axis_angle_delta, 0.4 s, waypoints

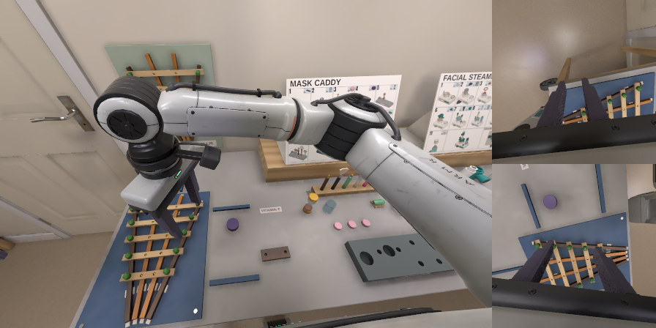R 352 103 193, 1 2 -100, -92 39 0, 75. L 290 460 196, 0 0 -100, 100 -9 0, 30. Base. Head -7 45. Camera 151 -10 543, 70 -9 -71, -13 -99 0

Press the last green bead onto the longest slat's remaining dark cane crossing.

right position: -1.8 -0.2 1.4; rotation: -0.69 0.72 -0.08 1.1; gripper: 12.8
left position: 0.0 0.0 0.0
base: 0.0 0.0 0.0
